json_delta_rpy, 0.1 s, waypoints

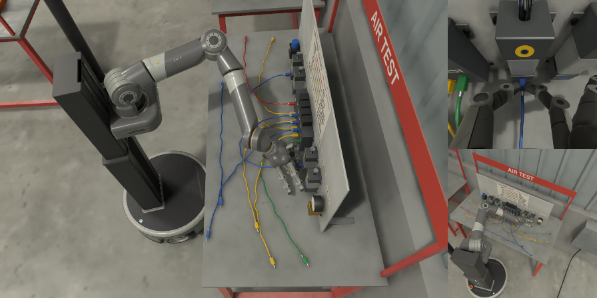R 682 -329 67, 63 -18 -75, -28 -96 -1, 6, tips 0 -16 175, 30 125 156, 0 14 177, -30 126 156. Base. Camera 342 -923 1368, 3 50 -87, 97 -21 -8

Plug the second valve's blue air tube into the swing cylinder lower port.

{"arm": {"position": {"x": -0.3, "y": -0.3, "z": -0.1}, "rotation": {"roll": 0.0, "pitch": 0.3, "yaw": -0.5}, "grip": 0.00, "thumb": {"thumb_x": 0.0, "thumb_y": -1.1, "thumb_z": 0.0}, "index": {"index_x": 0.0, "index_y": 0.9, "index_z": 0.1}, "middle": {"middle_x": 0.0, "middle_y": 1.1, "middle_z": 0.1}, "ring": {"ring_x": 0.0, "ring_y": 1.0, "ring_z": 0.0}}, "base": {"forward": -0.2, "left": 0.0, "turn_left": 0.0}}
